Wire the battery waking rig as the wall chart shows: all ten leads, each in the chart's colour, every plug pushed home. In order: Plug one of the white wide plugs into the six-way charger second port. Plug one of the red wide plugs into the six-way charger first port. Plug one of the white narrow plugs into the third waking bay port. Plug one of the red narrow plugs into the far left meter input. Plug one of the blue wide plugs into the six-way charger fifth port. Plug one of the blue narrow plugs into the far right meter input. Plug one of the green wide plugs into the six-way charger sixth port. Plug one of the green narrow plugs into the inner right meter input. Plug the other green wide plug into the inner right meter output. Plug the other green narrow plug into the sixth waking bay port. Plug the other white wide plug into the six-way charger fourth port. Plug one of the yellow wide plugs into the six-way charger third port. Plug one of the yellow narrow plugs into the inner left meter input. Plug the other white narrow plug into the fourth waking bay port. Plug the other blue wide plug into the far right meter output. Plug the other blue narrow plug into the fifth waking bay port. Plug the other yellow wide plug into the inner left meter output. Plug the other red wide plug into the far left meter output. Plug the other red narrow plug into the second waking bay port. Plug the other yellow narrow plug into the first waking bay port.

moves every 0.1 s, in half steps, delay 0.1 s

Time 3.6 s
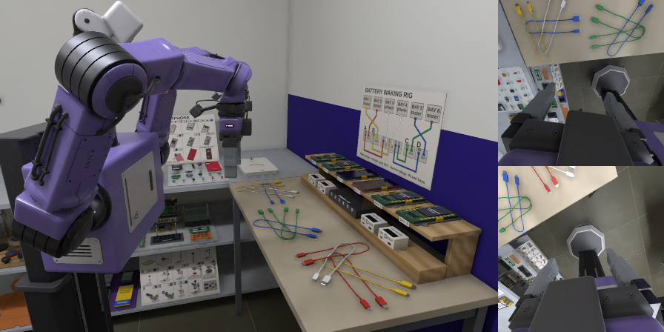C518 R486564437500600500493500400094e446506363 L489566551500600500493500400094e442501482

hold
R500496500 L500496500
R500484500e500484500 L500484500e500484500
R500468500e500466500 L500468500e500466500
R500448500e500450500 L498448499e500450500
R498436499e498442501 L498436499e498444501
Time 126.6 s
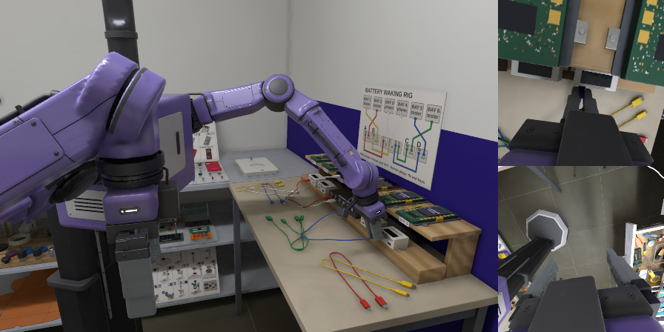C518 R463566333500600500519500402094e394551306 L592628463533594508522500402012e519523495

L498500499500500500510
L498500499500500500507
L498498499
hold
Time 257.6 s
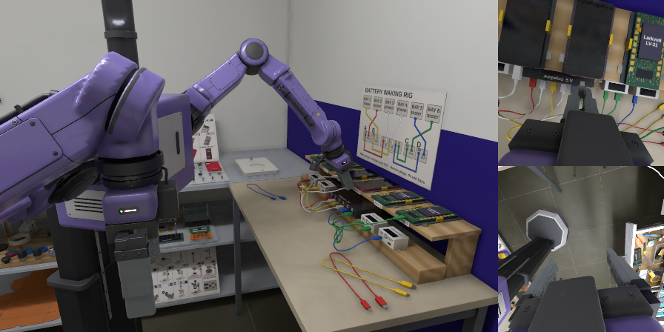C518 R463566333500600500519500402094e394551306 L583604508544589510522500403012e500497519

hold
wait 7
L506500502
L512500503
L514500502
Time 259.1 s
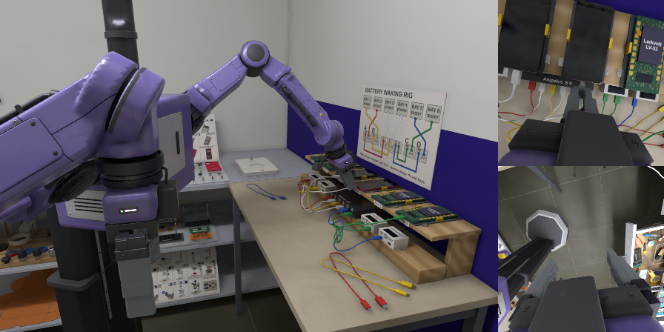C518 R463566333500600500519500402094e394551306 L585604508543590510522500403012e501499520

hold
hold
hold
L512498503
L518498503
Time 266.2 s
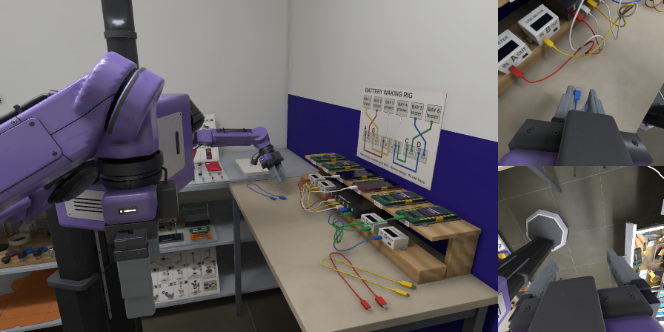C518 R463566333500600500519500402094e394551306 L533624572542579456428500431029e436569558

L500582500e518530488
L500552500
hold
hold
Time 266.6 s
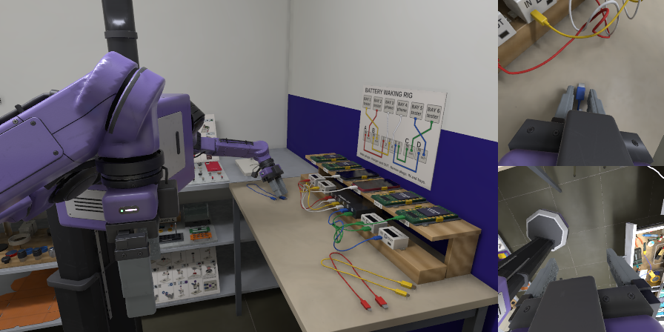C518 R463566333500600500519500402094e394551306 L533638572542579455428500431029e439575556

hold
hold
L500500500500500500471
hold
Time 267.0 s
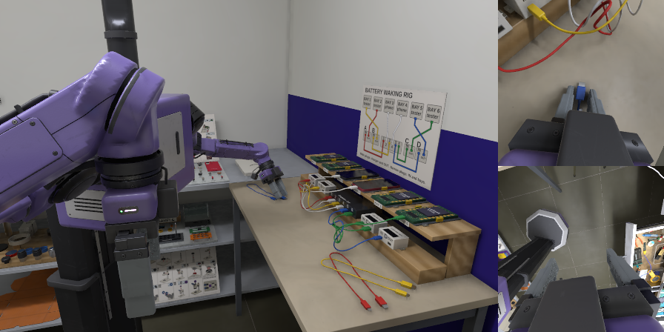C518 R463566333500600500519500402094e394551306 L533640572543579456428500431029e439575556

hold
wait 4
Le500484508
Le500472515
L499492498e497462518
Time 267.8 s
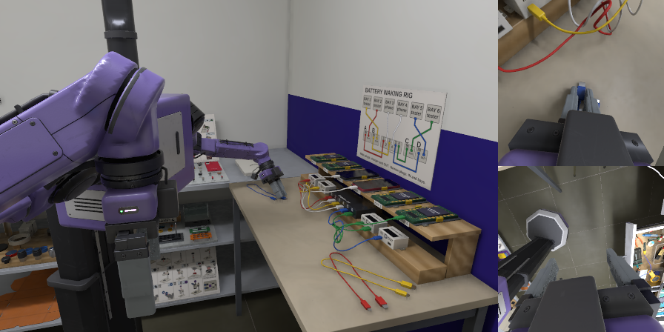C518 R463566333500600500519500402094e394551306 L533640572543579456428500431016e439575556

L501470490e488464515
L502448469500498500500e473468509
L505432435500494500500e455472504
L506430402500488500500e447478498
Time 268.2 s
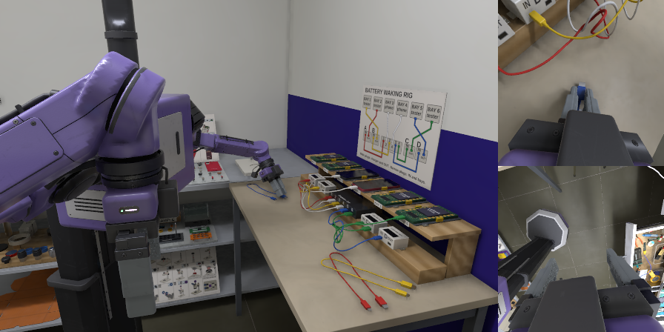C518 R463566333500600500519500402094e394551306 L534636570543579456428500431016e438569559

L509434376500484500500e445478496
L512442364498480499500e454478496
L513450359498478499500e467476499
L516456357498476499500e484476504
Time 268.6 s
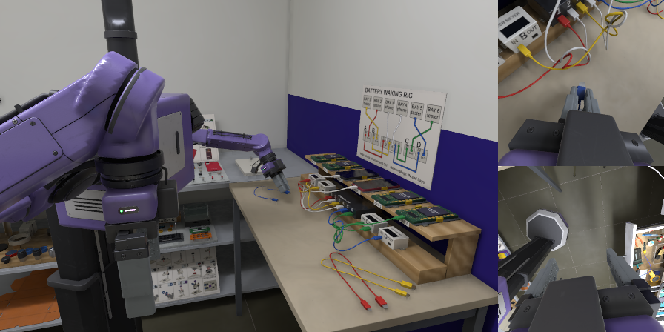C518 R463566333500600500519500402094e394551306 L535625553546579460434501425016e429565559

L516460355498474499500e500474508
L519464354498470499500e517476513
L521466354498470499500e537482516
L523468355498468499500e564488517
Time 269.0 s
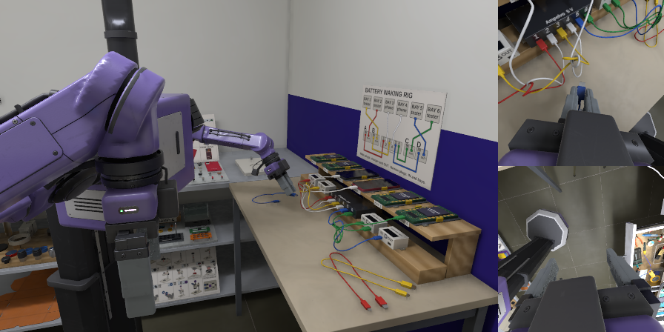C518 R463566333500600500519500402094e394551306 L538619530551579467446501416016e428561560

L523470355498468499500e588490518
L523470355500466500500e618486517
L523472355498464499500e656460513
L524472359499464498500
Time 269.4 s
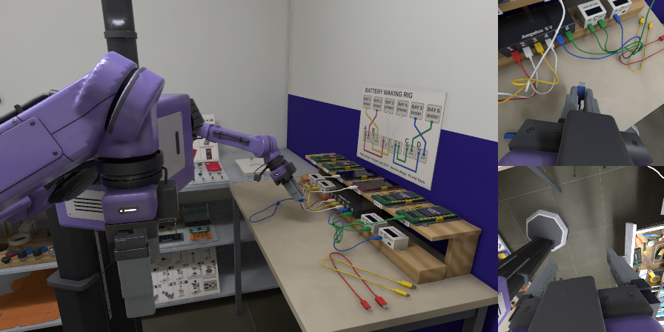C518 R463566333500600500519500402094e394551306 L542614506556580477461500408016e441559563

L522478371499466498500
L522484382501470498500e726342437
L522492382500470500500e724338385
L523498368500470500500e708372343
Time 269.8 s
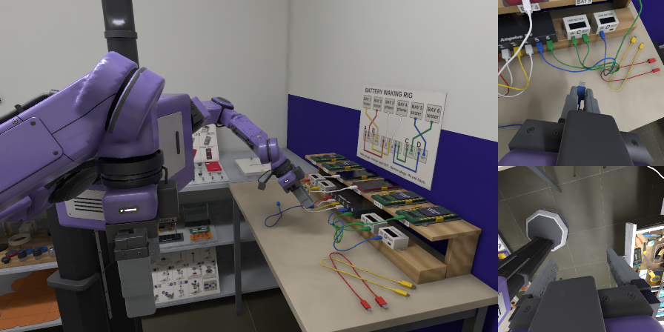C518 R463566333500600500519500402094e394551306 L546610484560579488480501402016e474541561

L523504355498468499500
L524512349498470499500
L532522351498470499500
L546530361498472499500
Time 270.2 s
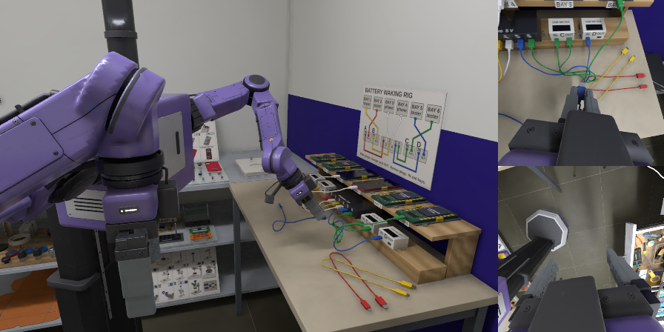C518 R463566333500600500519500402094e394551306 L550611463561579500497501400016e506523534

L569540397498474501500
L597548439498476501500e536544406
L619550489498478501500
L630550525498480499500
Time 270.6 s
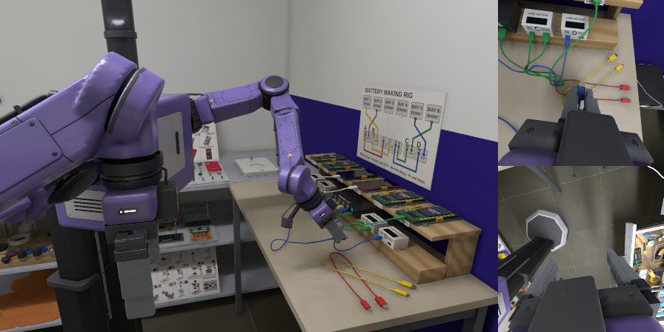C518 R463566333500600500519500402094e394551306 L560617444560579509513501401016e518525508

L627542543
L615536548499492498500
L597526541
L574518534e501526504
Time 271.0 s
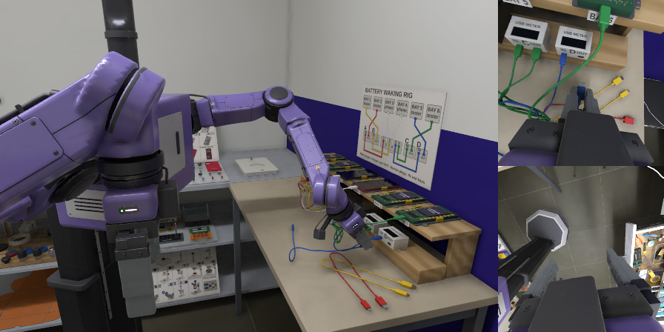C518 R463566333500600500519500402094e394551306 L580625448559579514522501402016e520533504

L549510526
hold
hold
hold
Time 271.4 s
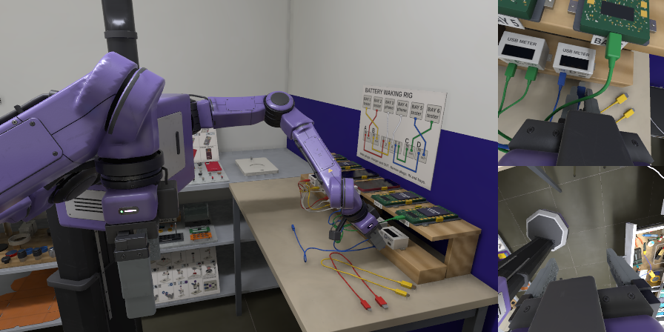C518 R463566333500600500519500402094e394551306 L590627453560579514523500403016e520536504

hold
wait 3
L502500501
hold
hold
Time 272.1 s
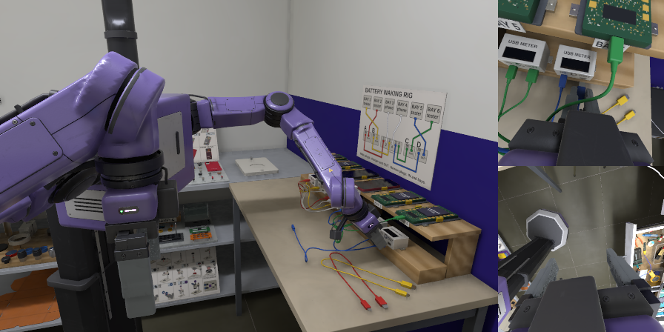C518 R463566333500600500519500402094e394551306 L590627453560579514523500403016e520536504

hold
L506500502
L510498503
L514498504
L515498504
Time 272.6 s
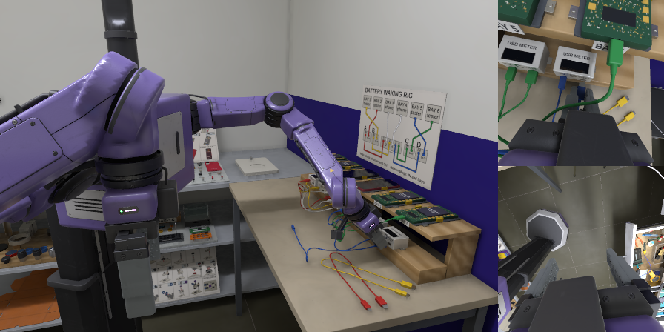C518 R463566333500600500519500402094e394551306 L591627453560579514523500403016e520537504

L517500505
L518500503
L521500506
L524500504
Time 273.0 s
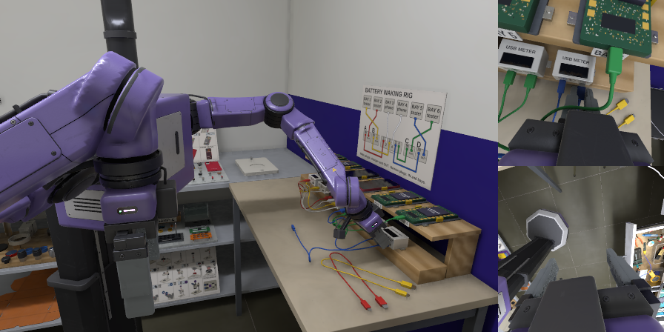C518 R463566333500600500519500402094e394551306 L593627454559579514523500403016e520537503

L528500505
L528500505
hold
hold
